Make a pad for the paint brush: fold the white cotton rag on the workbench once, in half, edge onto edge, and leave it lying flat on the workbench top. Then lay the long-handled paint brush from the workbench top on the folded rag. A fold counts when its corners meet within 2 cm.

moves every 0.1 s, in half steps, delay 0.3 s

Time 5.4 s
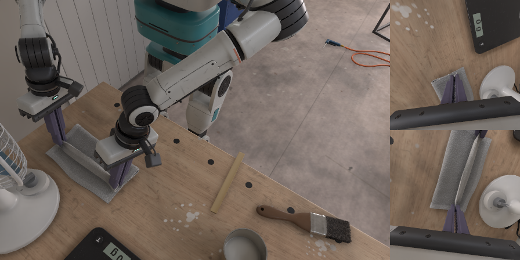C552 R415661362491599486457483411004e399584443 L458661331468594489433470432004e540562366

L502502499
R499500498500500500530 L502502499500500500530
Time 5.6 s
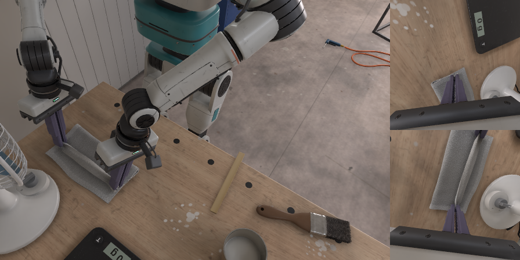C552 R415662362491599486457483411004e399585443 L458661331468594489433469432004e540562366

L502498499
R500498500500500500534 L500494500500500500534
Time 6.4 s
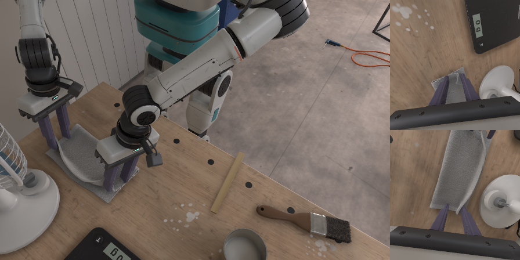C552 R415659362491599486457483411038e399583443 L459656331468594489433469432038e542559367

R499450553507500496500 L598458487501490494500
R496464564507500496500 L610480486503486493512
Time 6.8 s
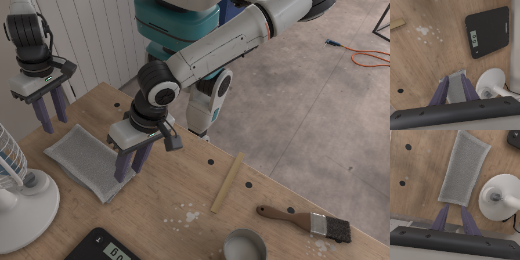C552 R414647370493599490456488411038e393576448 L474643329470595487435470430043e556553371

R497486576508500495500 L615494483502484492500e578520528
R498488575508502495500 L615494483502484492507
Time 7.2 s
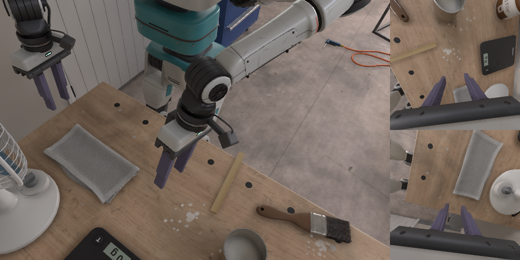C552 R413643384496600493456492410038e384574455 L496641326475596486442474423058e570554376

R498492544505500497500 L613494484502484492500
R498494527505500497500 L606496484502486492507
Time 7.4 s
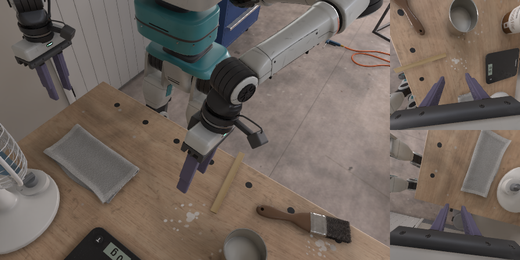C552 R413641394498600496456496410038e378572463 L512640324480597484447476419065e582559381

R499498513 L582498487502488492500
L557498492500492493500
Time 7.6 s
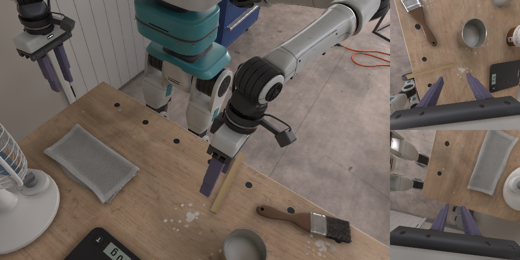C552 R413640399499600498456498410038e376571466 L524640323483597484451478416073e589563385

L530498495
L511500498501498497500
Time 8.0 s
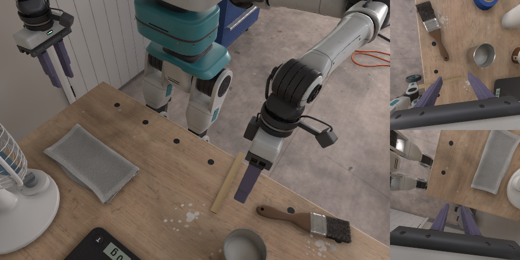C552 R412640401500600499456500410038e375571467 L537639321487598484455480413080e595570389

hold
L505498497
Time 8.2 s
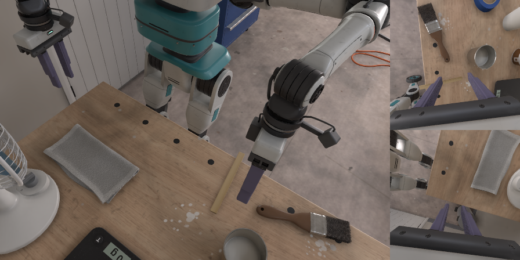C552 R412640401500600500456500410038e375571467 L537639321488598484456480412080e594569389

L517496489497496499500
L534492478496494498500
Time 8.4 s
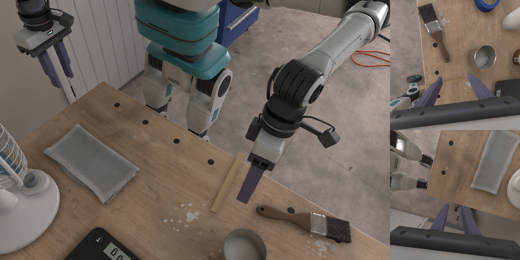C552 R412640401500600500456500410038e375571467 L537639321488598484456480412080e594569389

L554492470495492496500
L570492464493488497500
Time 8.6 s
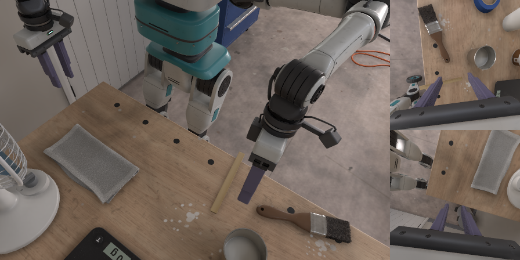C552 R412640401500600500456500410038e375571467 L539639320489598483457480412080e595570389

L582494464495486496500
L590500466497486495500
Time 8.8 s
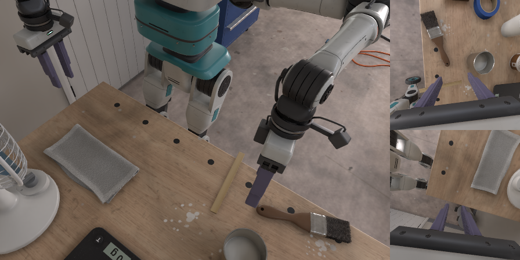C552 R412640401500600500456500410038e375571467 L545638317490598481459479411080e596572390

L593508471500486496500
L590518478502486496500
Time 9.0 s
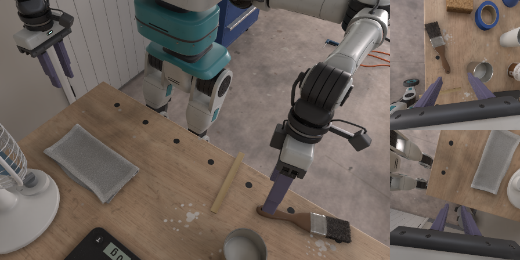C552 R412640401500600500456500410038e375571467 L553637313492597479464477410080e598576391

Re500500500 L584528486504486495500e500550500
L571536492508488495500e491560494
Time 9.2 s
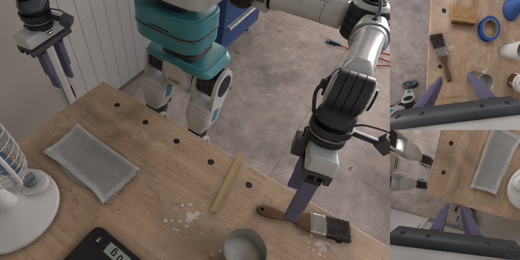C552 R412640401500600500456500410038e375571467 L564638309494597478468477408080e599581392

L553540497511492495500e482556488
R500500500 L540542503512494497500e480546484
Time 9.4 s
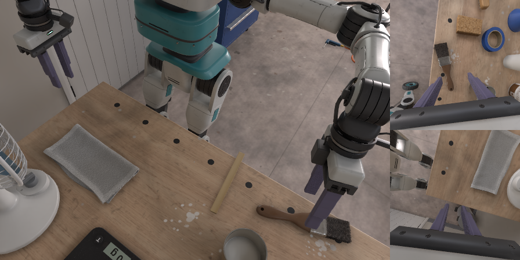C552 R412640401500600500456500410038e375571467 L573641308497598479473479406080e599586392

L526542507515496497500e476540485
L512538507515500497500e471532478
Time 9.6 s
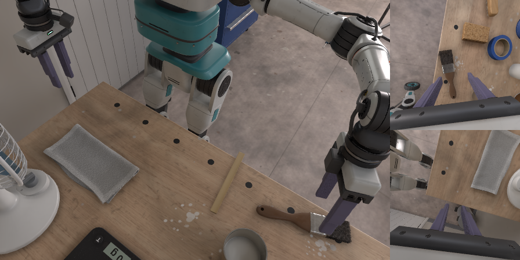C552 R412640401500600500456500410038e375571467 L578644307498598482475482405080e598590391

L500530504512502497500e471526478
L496524505511502498500e474524481
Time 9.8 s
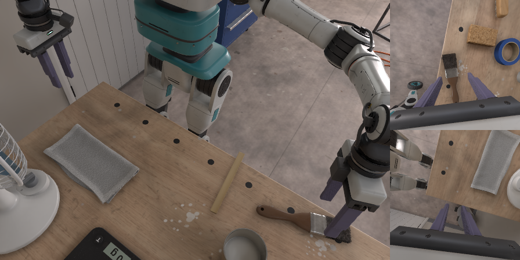C552 R412640401500600500456500410038e375571467 L582649308499599488477488403080e596595390

L496518505509502499500
L495512503506502498500
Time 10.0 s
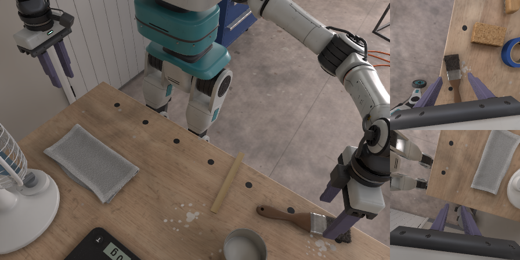C552 R412640401500600500456500410038e375571467 L583653309499600494476494403080e592600386

L496506500504500500500
L497502499502500499500
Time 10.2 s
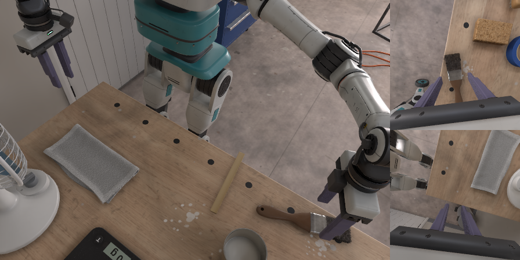C552 R412640401500600500456500410038e375571467 L582655309499600498475498403080e589602384

hold
hold
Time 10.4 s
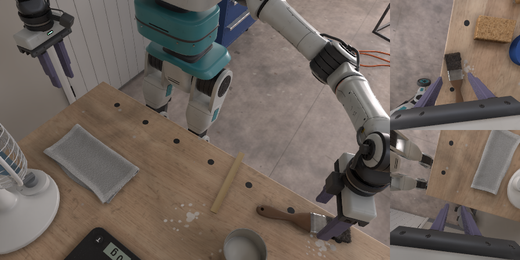C552 R412640401500600500456500410038e375571467 L582656310500600500475500403080e588602383

L503520501500500500497
L503540501
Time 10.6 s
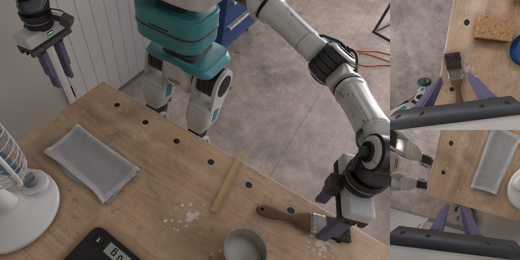C552 R412640401500600500456500410038e375571467 L582656310500600500475500403080e588603383

L502542499
L500530500500498500495
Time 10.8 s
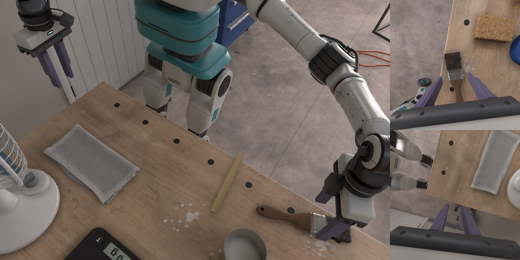C552 R412640401500600500456500410038e375571467 L582658310500600500475500403080e588603384

L500516500
L500504500500500500500
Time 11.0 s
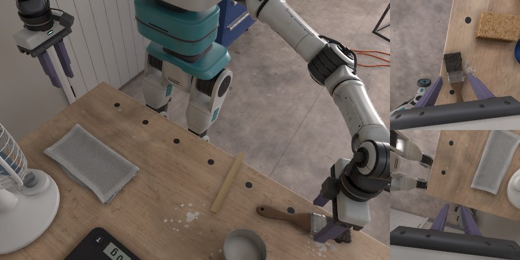C552 R412640401500600500456500410038e375571467 L582663310500600500475500403077e588604384

hold
hold
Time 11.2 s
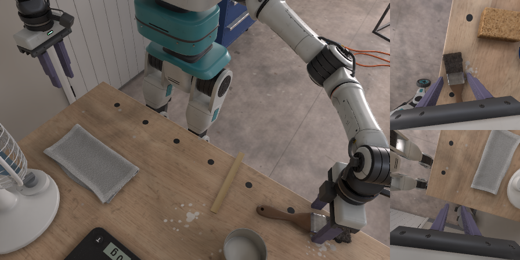C552 R412640401500600500456500410038e375571467 L582665310500600500476500403074e588605384

hold
hold
L500500500500500500460
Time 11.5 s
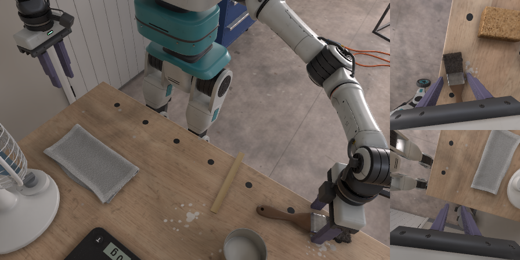C552 R412640401500600500456500410038e375571467 L582664310500600500476500403074e588605384

L500500500500500500460
L500500500500500500460
L500500500500500500460
L500500500500500500490
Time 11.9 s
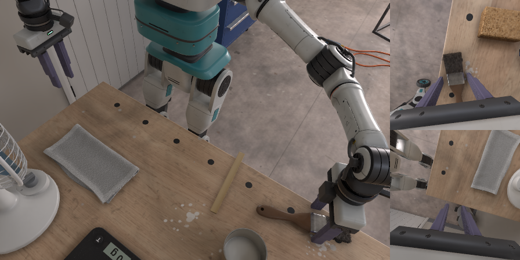C552 R412640401500600500456500410038e375571467 L582664310500600500476500403066e588605384

L500500500500500500490
L499488498500500500490
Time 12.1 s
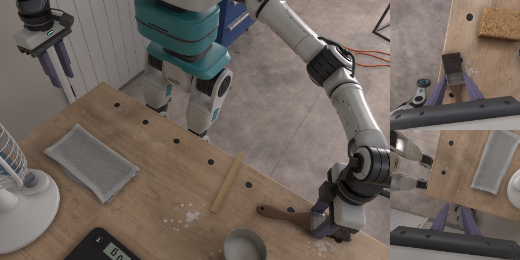C552 R412640401500600500456500410038e375571467 L582664310500600500476500403050e588605384

L497464499
L478442507
L445434514
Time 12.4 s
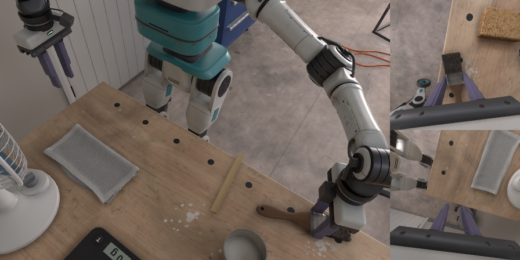C552 R412640401500600500456500410038e375571467 L582664310500600500476500403050e587605384

L414446522500502500500
L394474528501504502500e497492495
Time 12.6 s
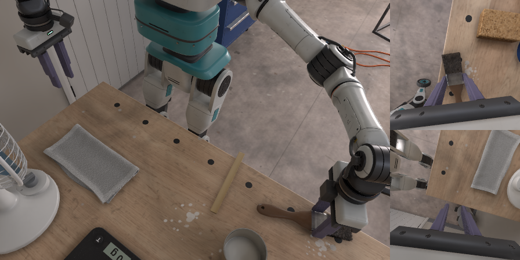C552 R412640401500600500456500410038e375571467 L581659310500600500476500403050e588603384

L384494530501506502500e490498492
L382498531501510502500e480500484
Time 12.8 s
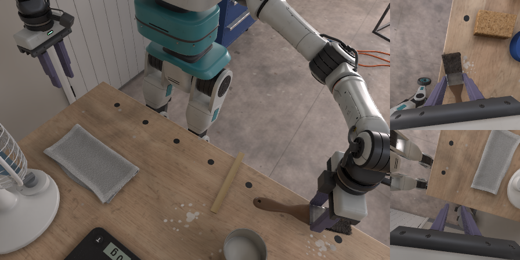C552 R412640401500600500456500410038e375571467 L574652311501600499475500403050e588602383

L380500532501512502500e473502480
L382498531501514502500e465504475
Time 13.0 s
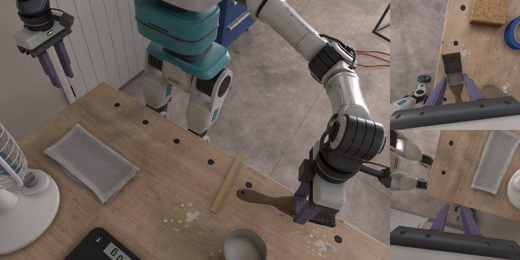C552 R412640401500600500456500410038e375571467 L565650314501600500474500403050e587602383

L382498531501514502500e458504472
L381498529501514502500e453500471
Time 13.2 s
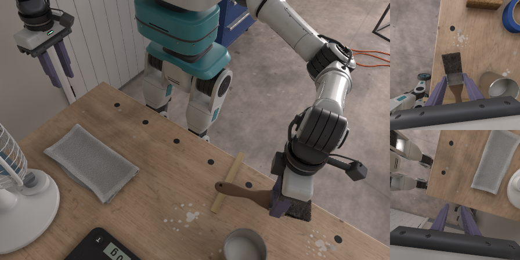C552 R412640401500600500456500410038e375571467 L548650318501600500470500405050e584602380

L381498529501512502500e447494470
L382498531499512503500e442490469
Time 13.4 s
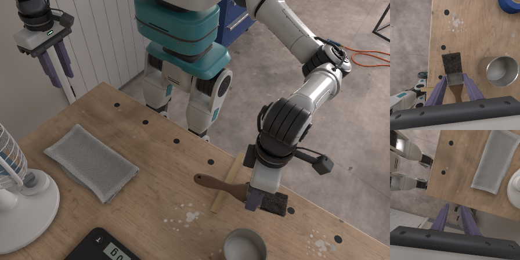C552 R412640401500600500456500410038e375571467 L535650321501600500464500407050e579603377

L382498531499514503500e433494470
L384498530501514502500e427492471
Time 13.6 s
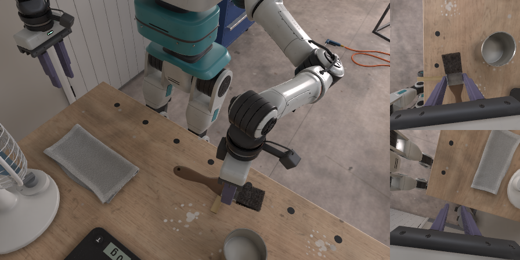C552 R412640401500600500456500410038e375571467 L522650325501600500460500408050e573602373

L384498530501514502500e423484473
L384498530500512500500e418488479
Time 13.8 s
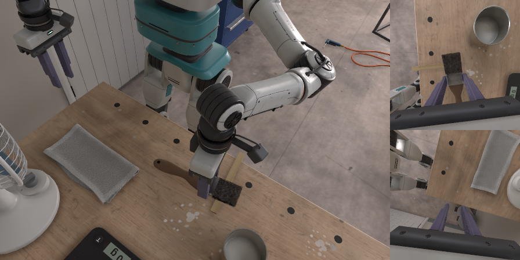C552 R412640401500600500456500410038e375571467 L509650328500600500456500410050e565601370

L382496531498512501500e409494485
L382498531499512503500
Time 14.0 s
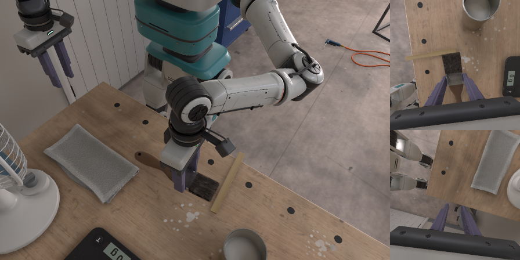C552 R412640401500600500456500410038e375571467 L496650331501600500451501413050e557600367

L384498530501510502500
L384498530500508500500
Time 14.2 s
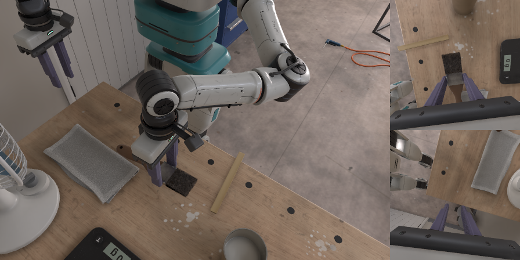C552 R412640401500600500456500410038e375571467 L483649334501600500447501415050e546599365

L391510527
L410536522
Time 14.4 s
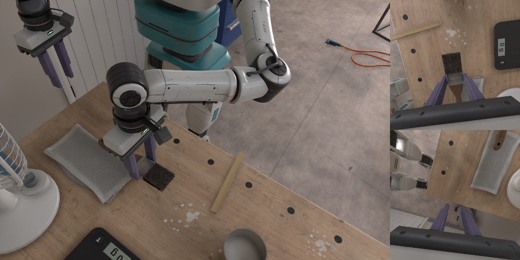C552 R412640401500600500456500410038e375571467 L470649338500600501443501418050e535598364

L438548514
L471548507
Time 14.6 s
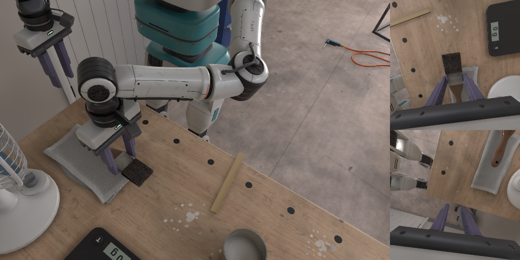C552 R412640401500600500456500410038e375571467 L460649340501600501441501419050e528598365

L492538503
L498526501
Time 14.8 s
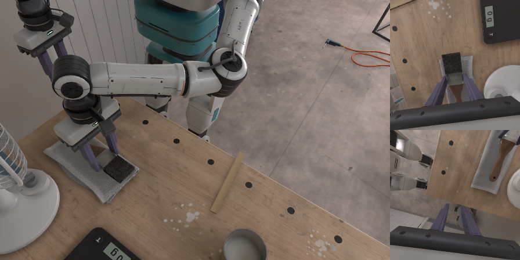C552 R412640401500600500456500410038e375571467 L448654343501600501441501419050e516599368

L500516500
L500510500
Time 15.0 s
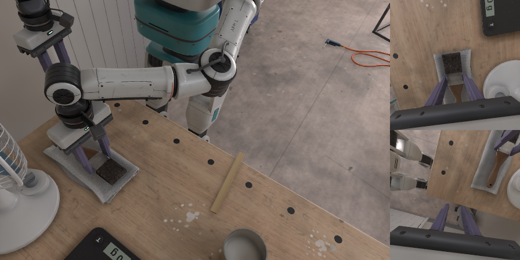C552 R412640401500600500456500410038e375571467 L446658344501600500441501419050e515600368

L502506499
hold
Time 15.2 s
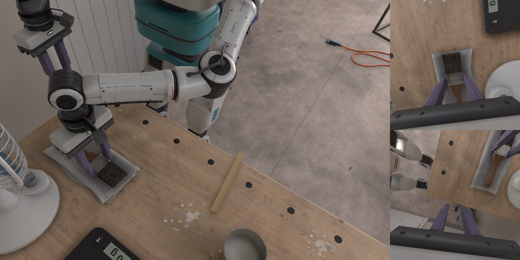C552 R412640401500600500456500410038e375571467 L445661344500600500441500419050e516602368

hold
hold
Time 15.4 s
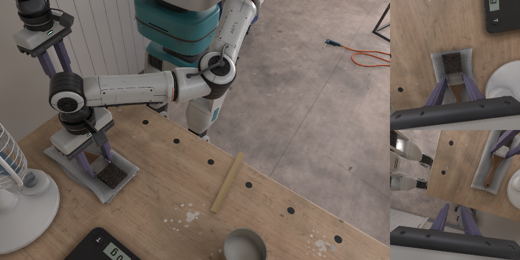C552 R412640401500600500456500410038e375571467 L445662344500600500441500419050e516602368

L500502500500500500516
hold
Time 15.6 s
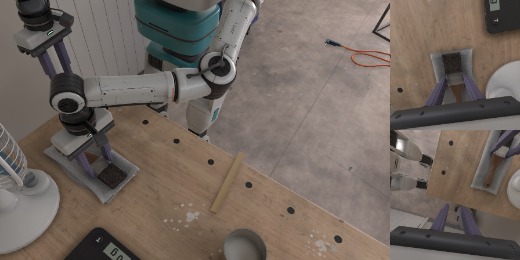C552 R412640401500600500456500410038e375571467 L445662344500600500441500419050e516602368

hold
hold
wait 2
